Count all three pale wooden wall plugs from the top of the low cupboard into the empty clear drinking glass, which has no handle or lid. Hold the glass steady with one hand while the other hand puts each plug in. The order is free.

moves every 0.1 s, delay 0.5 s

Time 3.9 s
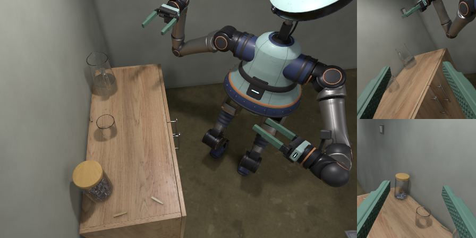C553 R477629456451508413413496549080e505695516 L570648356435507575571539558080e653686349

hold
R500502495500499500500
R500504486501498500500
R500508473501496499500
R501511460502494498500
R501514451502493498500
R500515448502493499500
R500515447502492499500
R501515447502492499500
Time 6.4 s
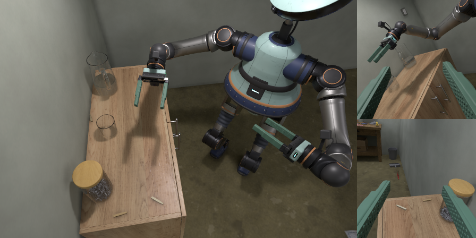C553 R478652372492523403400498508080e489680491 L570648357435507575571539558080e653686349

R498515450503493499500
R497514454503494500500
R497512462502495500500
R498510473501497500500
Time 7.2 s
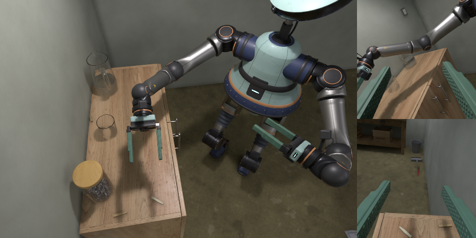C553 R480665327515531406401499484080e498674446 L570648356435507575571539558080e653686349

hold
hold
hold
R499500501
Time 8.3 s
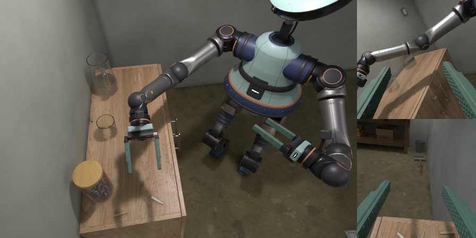C553 R479667322517532407402500482080e502669437 L570648356435507575571539558080e653686349

R500514500e500515500 L500514500e500514500
R500519500e500519500 L500518500e500518500
R500524500e500523501 L500523500e500522501
R500526500e500524501 L500526500e501524501
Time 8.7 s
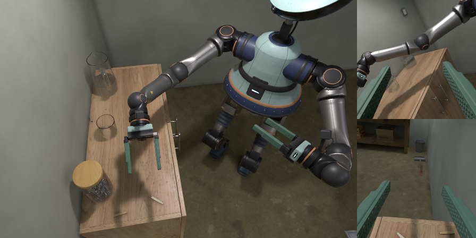C553 R479667322517532407402500482080e502668437 L570648357435507575571539558080e653686349

R500525500e500524501 L500525500e501523501
R500521500e500521500 L500522500e500521500
R500520500e500521500 L500521500e500521500
R500521500e500521500 L500521500e500521500
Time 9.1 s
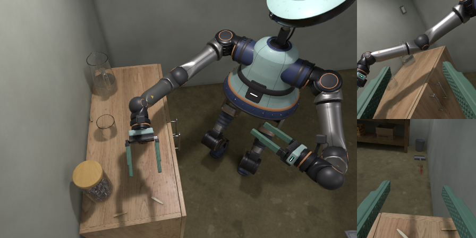C553 R479674322517532407402500482080e503675437 L570656357435507575571539558080e653692349

R500522500e500521500 L500521500e500521500
R500521500e500521500 L500521500e500520500
R500520500e500521500 L500520500e500520500
R500520500e500520500 L500519500e499520500
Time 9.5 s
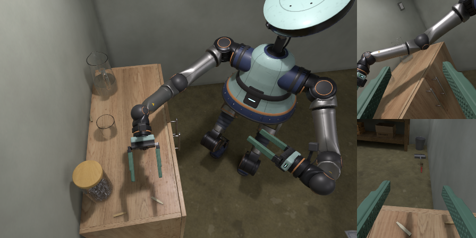C553 R479684322517532407402500482080e503685438 L570666357435507575571539558080e653702349

R500520500e500520500 L500519500e500520500
R500520500e500520500 L500521500e500520500
R500519500e500519500 L500520500e500519500
R500518500e500519500 L500518500e500519500
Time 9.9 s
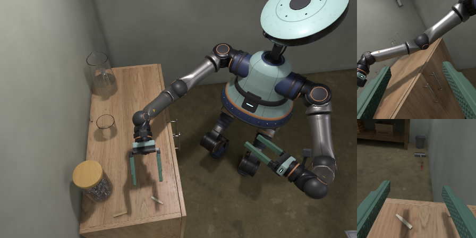C553 R479694322517532407402500482080e503694438 L570676357435507575571539558080e653712349

R500520500e500520500 L500519500e500520500
R500520500e500520500 L500520500e500520500
R500519500e500520500 L500520500e500520500
R500517500e500519500 L500517500e499519499
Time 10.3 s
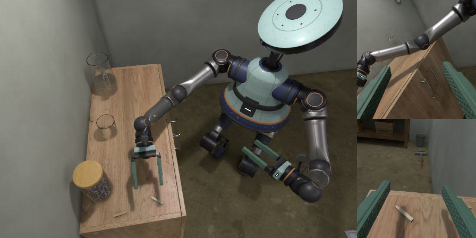C553 R479703322517532407402500482080e503703438 L570684356435507575571539558080e653720349

R500512500e500515499 L500512500e498515498
R500506500 L500506500
hold
hold
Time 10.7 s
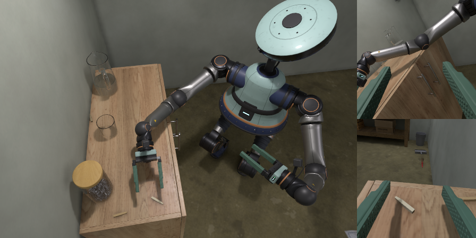C553 R479711322517532407402500482080e503711437 L570693357435507575571539558080e653729349

hold
hold
hold
R502505498500500500462
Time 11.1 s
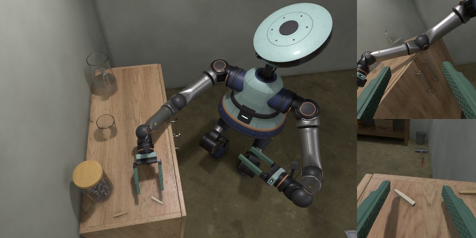C553 R479715322517532407402500482080e503718437 L570697356435507575571539558080e653735348

R504509496
R506515494
R507519493500500501500
R506519493
R503515495
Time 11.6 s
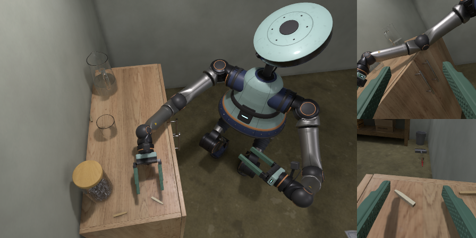C553 R479715322517532407402500482080e503718437 L570697356435507575571539558080e653735349

R501511497
R500506498
R501504498
hold
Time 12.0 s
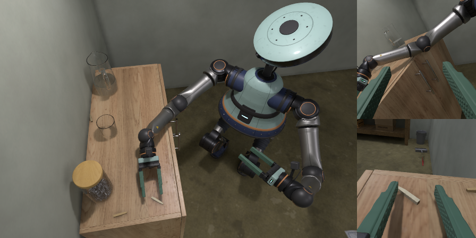C553 R481721319517532407402500482051e504721436 L570697356435507575571539558080e653735349

hold
hold
R499506499501498500460
R500508498501495500460
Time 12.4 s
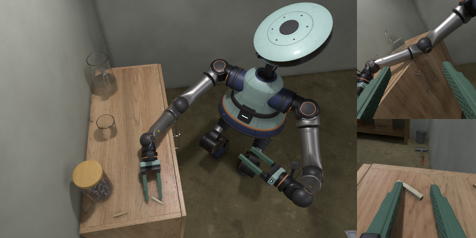C553 R482725318517531407402499482042e505722435 L570697357435507575571539558080e653735349

R500505499500496500460
R498505499500499500466
hold
hold
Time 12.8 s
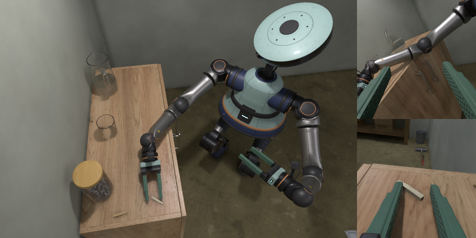C553 R482726318517532407402499482042e506722435 L570697357435507575571539558080e653735349

hold
hold
R498501499502501501500
R496497497502503501500
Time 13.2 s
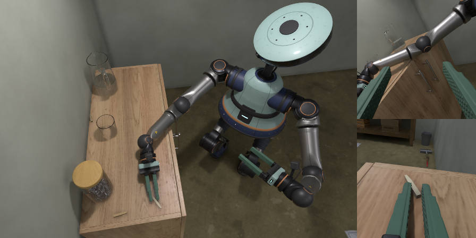C553 R483726317522530407403500477011e507719433 L570697357435507575571539558080e653735349

R493492493501507500500
R490487488499512500500
R487489485499515500500
R485493484499517500500
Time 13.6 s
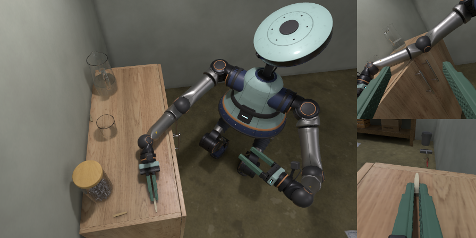C553 R483726317522531407403500477007e507719433 L570697357435507575571539558080e653735349

R484496485499519500500
R484497487499519500500
R485498490499519500500
R486500493500519500500
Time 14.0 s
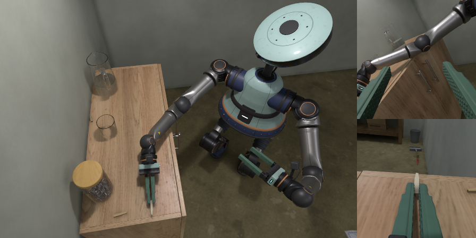C553 R479723313509532406400500490007e508717432 L570697356435507575571539558080e653735349

R487501496500519500500
R488503499499518500500
R490505501499518499500
R491507503500518499500
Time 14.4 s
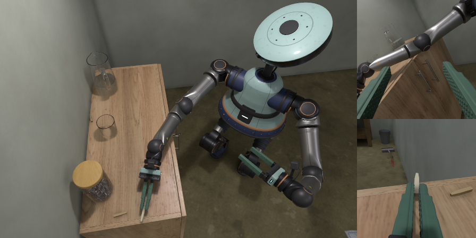C553 R472722307483531406402500517007e511714428 L570697356435507575571539558080e653735349

R493508503500515500500
R494509503499511500500
R497508502500506500500
R498505501
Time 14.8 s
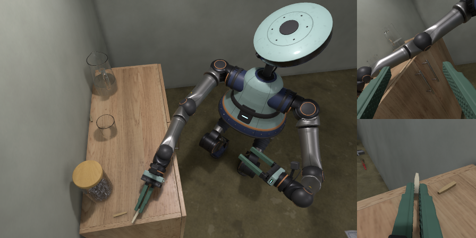C553 R467723306458531415410499544007e515712425 L570697356435507575571539558080e653735349

R500503501
hold
hold
hold
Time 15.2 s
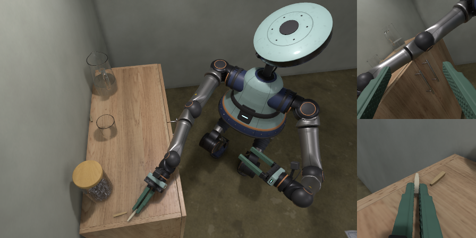C553 R464726307442530424421500561007e521711420 L570697356435507575571539558080e653735349

hold
R499502502500503500500
R498502503500505500500
R497502505500506499500
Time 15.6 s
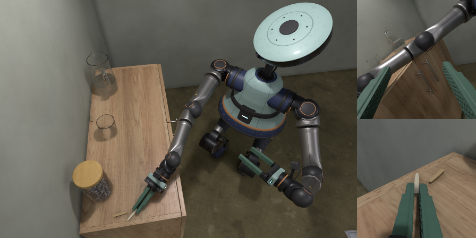C553 R464726307441530425421499562007e521711420 L570697356435507575571539558080e653735349

R496502507500507499500
R496503508501508500500
R498502508501509500500
R499503508500510499500
R500503509500510499500
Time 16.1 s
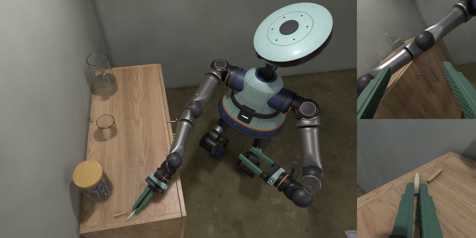C553 R463726308438530427424500565007e522710420 L570697356435507575571539558080e653735349

R500503509501508499500
R499503509501507499500
R500503508500507499500
R500502506500505500500
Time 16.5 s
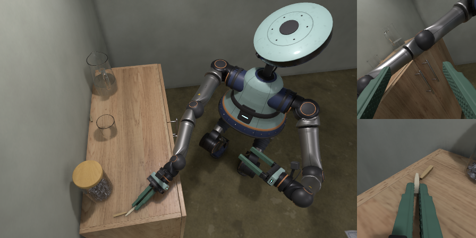C553 R463726311430530435432500574007e523709419 L570697357435507575571539558080e653735349

R500502504500503500500
hold
hold
hold
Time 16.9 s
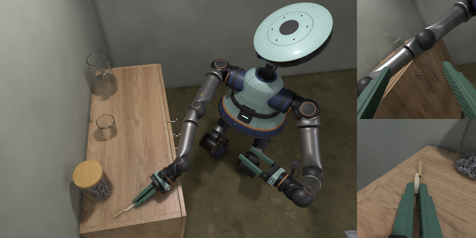C553 R462726314423530444441500581007e526708418 L570697357435507575571539558080e653735349

R497502498501497499500
R495502495501494499500
R492501492500490500500
R492501491500488500500e487497507
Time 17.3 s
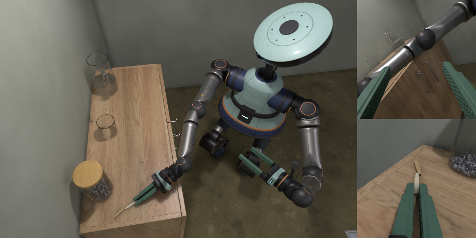C553 R463726316421529447444500583007e526708417 L570697357435507575571539558080e653735349

R491501493500488500500e487497506
R491501494500488500500e488497508
R491501496500488500500e488500508
R491501498500489500500
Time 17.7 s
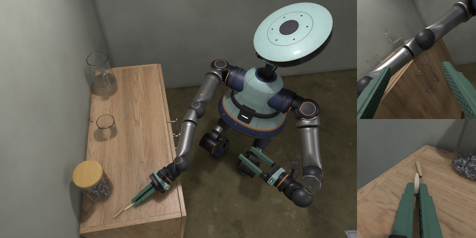C553 R461726314424530442439500580007e525708418 L570697357435507575571539558080e653735349

R493501500
R494501502
R496501504501504500500
R496501506500507500500
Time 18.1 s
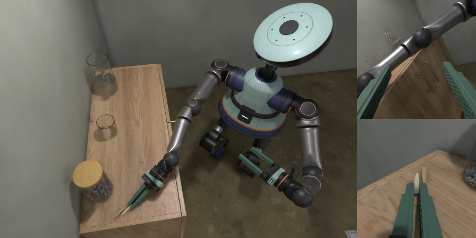C553 R458726311436530430426500567007e520707421 L570697357435507575571539558080e653735348

R498501506500509500500
R498501506500509500500
R499501506501508499500
R499501506500507499500
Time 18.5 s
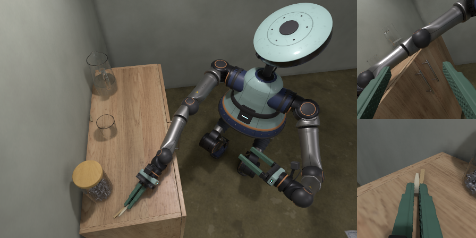C553 R455726311441530425421500562007e517707422 L570697356435507575571539558080e653735348

R499501506500507500500
R500501505500505500500
R500501503500503500500
hold
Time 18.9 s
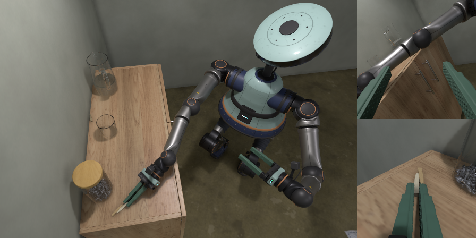C553 R454726314432530433430500571007e519707421 L570697356435507575571539558080e653735348

hold
hold
R499501499500498500500
R498501498500496500500
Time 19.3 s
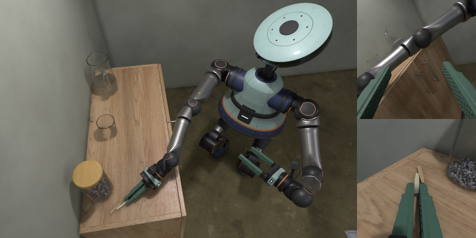C553 R454726316427530439436500577007e520707421 L570697357435507575571539558080e653735348

R496501498
R496501499501498499500
R497501502501500500500
R496501504500502500500
R496501504500503500500
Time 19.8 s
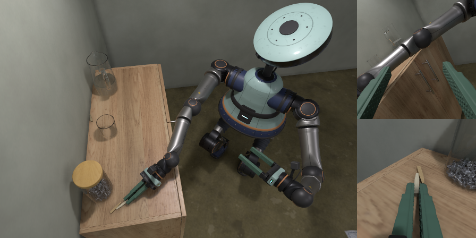C553 R453726316427529438436500576007e520707421 L570697357435507575571539558080e653735348

R497501504500503500500
R497501505500503500500
R497501505500504500500
R499502505500505499500e505496497 Le499500500
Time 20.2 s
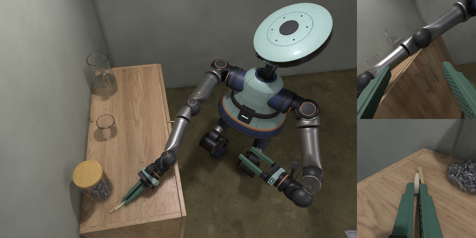C553 R452726316429530437433500575007e519707421 L570697357435507575571539558080e653735348

R501502506500506499500
R501502506500506500500
R502501504501505500500
hold
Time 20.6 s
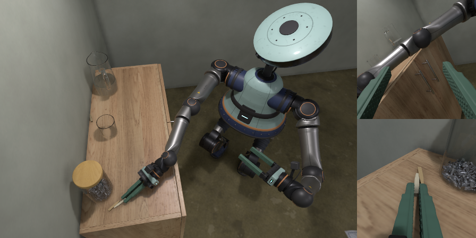C553 R451726318426530439437500577007e519707421 L570697357435507575571539558080e653735348

hold
hold
R502499500
R505496501
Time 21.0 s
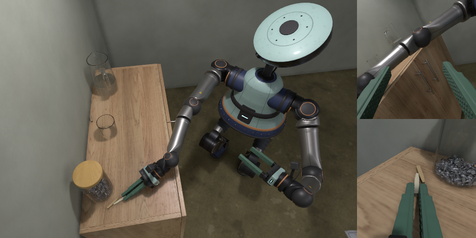C553 R451726320421529446443500582007e520706421 L570697356435507575571539558080e652735349

R507491507500499500500
R507488515e467480526
R504491524500498499500
R503495531500496499500
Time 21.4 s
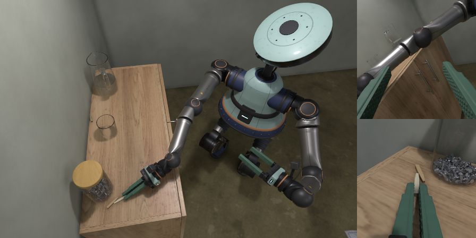C553 R451726321420530448445500584007e522706420 L570697357435507575571539558080e652735349

R501498537500496499500
R499499542500496500500
R496501542500495500500
R493504539500495500500
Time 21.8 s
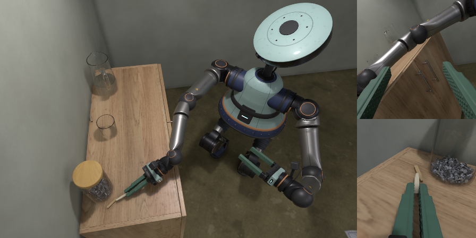C553 R453723324421530447444499583007e512701426 L570697356435507575571539558080e652735349

R493506530500496500500
R495509518
R498510508
R499508502e500498502
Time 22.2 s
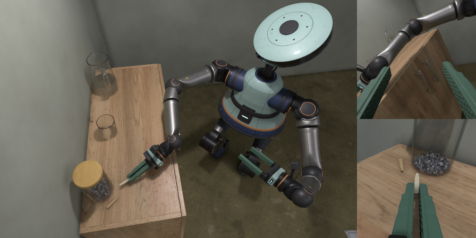C553 R454722340424530443440500580007e496695445 L570697356435507575571539558080e652735349

R500504500e501497498
hold
hold
R500502500501499499513
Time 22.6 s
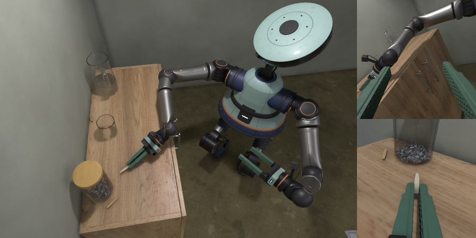C553 R451724353427530439436500577007e489696460 L570697356435507575571539558080e652735349

hold
hold
R502502498500500500500
hold
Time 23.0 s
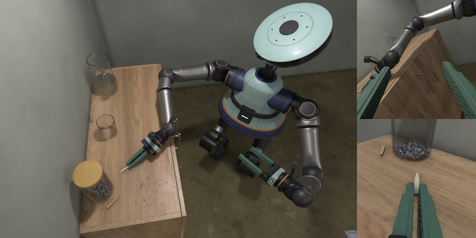C553 R451726354427530439436500577007e489696461 L570697357435507575571539558080e652735349

R501498498
R501494496
R501488487500497500500
R502488477500494500500
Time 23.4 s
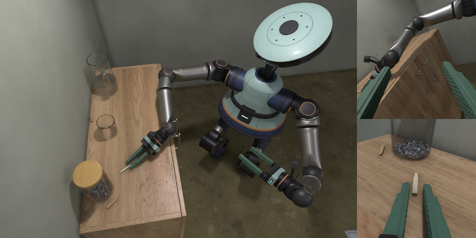C553 R450726354427531439436500576019e489695461 L570697357435507575571539558080e652735349

R502492464500491500500
R502497454499489500500
R499501455499490500500
R495504461500493501500
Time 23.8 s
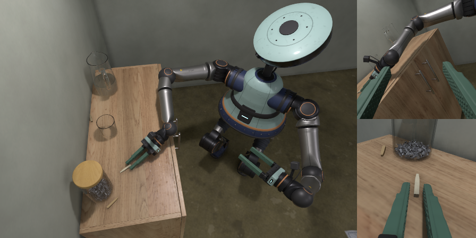C553 R451725353427531439436500577020e489695461 L570697356435507575571539558080e652735349

R489506470500496501500
R486508477
R485508483
R488506485
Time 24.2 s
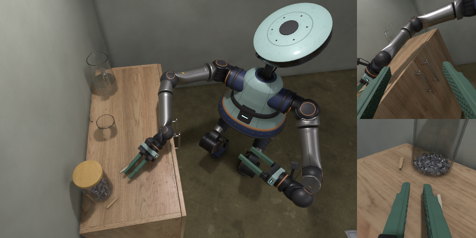C553 R452722338435531430427500568020e493695452 L570697356435507575571539558080e652735349

R490504489
R492502492
R494501495
R497501496
